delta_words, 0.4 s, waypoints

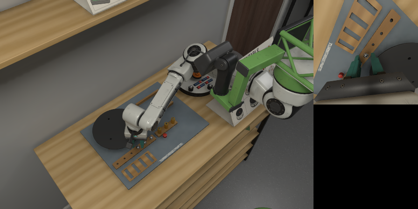R -99 1063 638, 0 100 0, -100 0 7, 32. Base. Camera 1120, -1 77 63, 100 1 0

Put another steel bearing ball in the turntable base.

R left 1 down 18 away 1 B500500500
